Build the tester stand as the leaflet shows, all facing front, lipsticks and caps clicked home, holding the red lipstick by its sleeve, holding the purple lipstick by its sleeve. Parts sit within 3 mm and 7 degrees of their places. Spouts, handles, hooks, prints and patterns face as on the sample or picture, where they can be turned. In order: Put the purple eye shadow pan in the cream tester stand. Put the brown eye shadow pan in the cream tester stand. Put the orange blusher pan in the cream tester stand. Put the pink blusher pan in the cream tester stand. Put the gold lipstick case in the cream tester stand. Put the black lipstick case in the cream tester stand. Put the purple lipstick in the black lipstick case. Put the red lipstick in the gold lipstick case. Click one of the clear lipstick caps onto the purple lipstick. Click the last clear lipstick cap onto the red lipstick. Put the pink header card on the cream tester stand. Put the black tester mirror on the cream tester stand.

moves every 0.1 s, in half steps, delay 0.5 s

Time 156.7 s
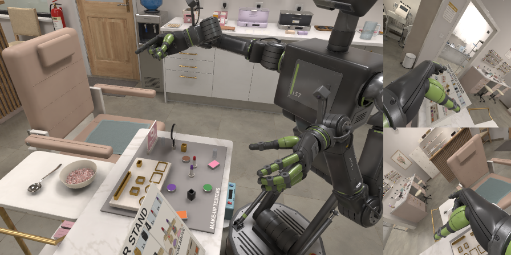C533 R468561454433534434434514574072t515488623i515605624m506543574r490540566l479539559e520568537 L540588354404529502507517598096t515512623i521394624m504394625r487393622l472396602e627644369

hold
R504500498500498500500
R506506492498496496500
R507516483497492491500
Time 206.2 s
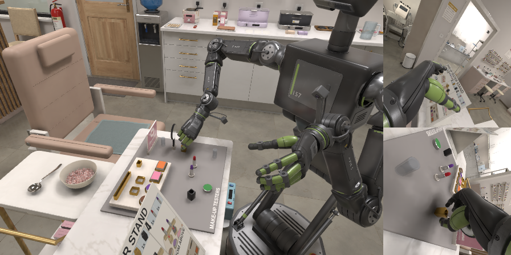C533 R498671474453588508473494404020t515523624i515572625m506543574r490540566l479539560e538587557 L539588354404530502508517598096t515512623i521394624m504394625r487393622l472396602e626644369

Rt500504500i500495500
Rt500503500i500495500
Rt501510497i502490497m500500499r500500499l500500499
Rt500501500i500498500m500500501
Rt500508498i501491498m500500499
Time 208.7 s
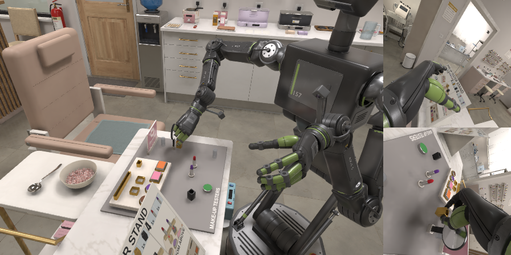C533 R492660464453588508473494404009t515530624i515564625m507544568r490541561l478540555e535590553 L540588354404529502507517598096t515512623i521394624m504394625r487393622l472396602e626644369

R446494413499498502500t501507498i501493498
R446494413t500505499i500495499r500499500l501500501
R446494413499498502500t500504499i500496499m500500502r500499502l501499502
R446494416500496500500t500503499m500499503r500499503
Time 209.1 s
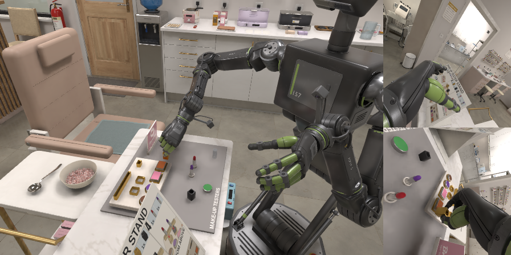C533 R479659445454588508475495403008t515531624i515563625m507544565r490542559l479541553e525600537 L539588354404530502507517598096t515512623i521394624m504394625r487393622l472396602e626644369

R450494421i500497499m500499504r500499503l500499502
R459498433499498502500t500502499m500499504r500499503l500499502
R475510458t501504499i501496499l500499502
R490520486t501507498i501493498m500500501
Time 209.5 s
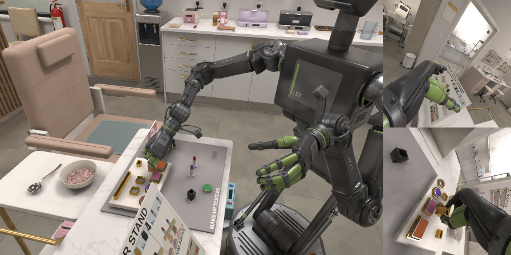C533 R467659426453588506476495403009t515530624i516563625m507545563r490543557l478542551e517605518 L539588354404530502507517598096t515512623i521394624m504394625r487393622l472396602e626644369

R500516500t501512497i502489497m500501498r500501498l500501499
Rt501513497i502488497m500500497l501501498
Rt501514496i502487496m500500497r500500497l501501498
R502498501t501512497m500500497r500501497l500501498
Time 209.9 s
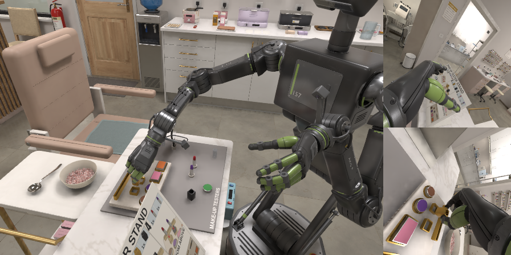C533 R456658409454588506479495402009t515530624i515564625m507544567r490541560l478540554e514606499 L539588354404529502507517598096t515512623i521394624m504394625r487393622l472396602e626644369

Rt501508498i501491497
R503498502499500504500t501507498i501492498m500501498l500501498
R506500502498500506500t500506499i500494499l500500499
R508500503498500506500m500501500
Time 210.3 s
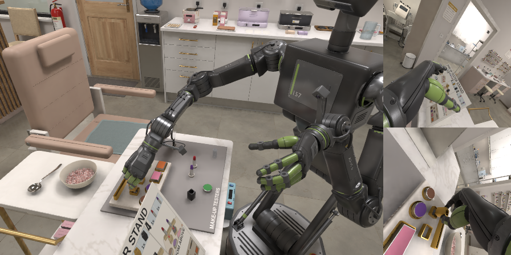C533 R455661407453588505479495402008t515531624i516563625m507544567r490542560l478541554e514607495 L539588354404529502508517598096t515512623i521394624m504394625r487393622l472396602e626644369

R506502502500500507500t500505499i501494499m500500501r499500501l500499501
R504508501t500504499i501496499m499500503l501499502
R503512500t500503499m499499503r500499503l501499503
R502514501t500502499i500497499m500499504r500499503
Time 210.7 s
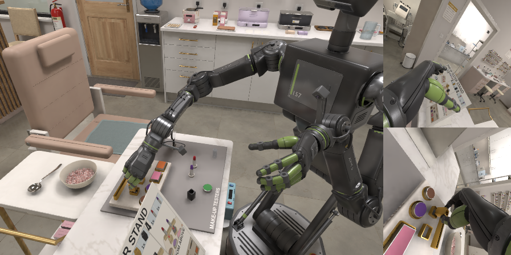C533 R455661407452588505479494402008t516530624i516563625m507544564r490543557l478542552e515607496 L539588354404529502508517598096t515512623i521394624m504394625r487393622l472396602e626644369

R502516501i500498499m500500502
R502510501t500501500i500499500m500501499r500500499l500500499
Rt500499500i500501500m500500498
Rt500497500i500503500m500500498
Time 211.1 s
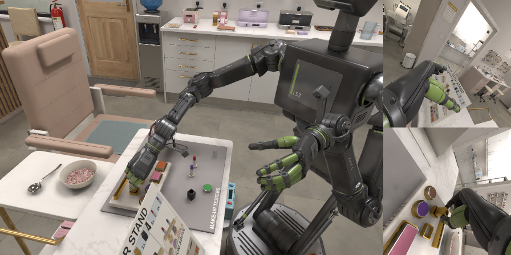C533 R455663407449586505479493403009t515530624i515563626m507545564r490543557l478541552e515609497 L539588354404529502508517598096t515512623i521394624m504394625r487393622l472396602e626644369

Rt500496500i500504500r500501499
hold
Rt500499500i500502500m500499503r500500502l500500502
Rm500498504r500498504l500499504
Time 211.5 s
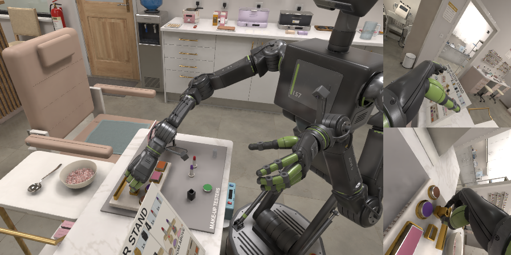C533 R455666407449586505479493403010t515529624i515564626m506544567r490542560l479540554e516610496 L539588354404529502508517598096t515512623i521394624m504394625r487393622l472396602e626644369

Rm500500507r500499503
Rr500500502l500500503
Rr500500502l501500502
Rm500500502
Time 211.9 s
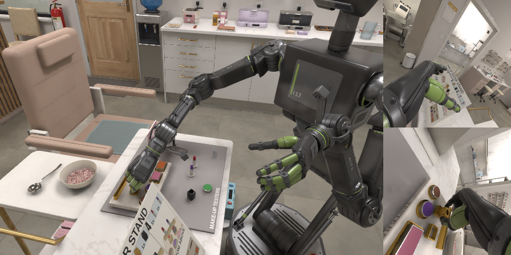C533 R455666407449586505479493403015t515526624i515567626m506544565r490542558l478540553e516610496 L539588354404529502508517598096t515512623i521394624m504394625r487393622l472396602e626644369

Rm500500502r500500502l501500502
R503496500r500500502
R503486500l500500501e494488501
R504474501t500497500i499503500r500499501
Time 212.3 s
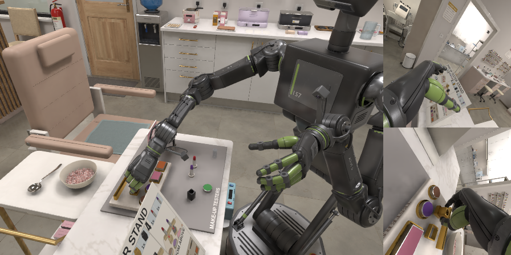C533 R455666407449586505479493403015t515526624i516568626m507543572r490541562l478539557e516610496 L539588354404529502508517598096t515512623i521394624m504394625r487393622l472396602e626644369

R512466501498502499500r500499501
R527466499498506496500t500497500
R554478499496516492500i500501500
R580492497494524488500
R593500496493528485500
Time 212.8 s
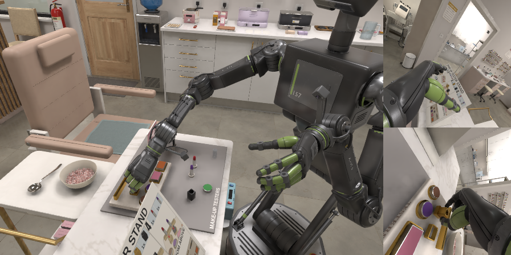C533 R455665407448586505479493402015t515526624i516568626m507544574r490541565l479539559e516610496 L539588354404529502508517598096t515512623i521394624m504394625r487393622l472396602e626644369

R596500496493530485500
R597500494493530485500
R596500496494528484500
R596500496494528484500e515526481
